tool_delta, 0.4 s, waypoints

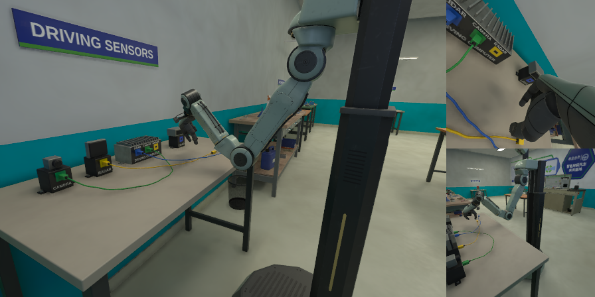R -155 259 1104, 31 92 23, -59 0 80, 27, tips 19 24 149, 19 88 150, 8 52 89, -13 48 80. Base. Camera 351, 1 26 96, 100 -3 0

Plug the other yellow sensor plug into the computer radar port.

R409487582481463469501t500500500i500499500m500500500r500500500
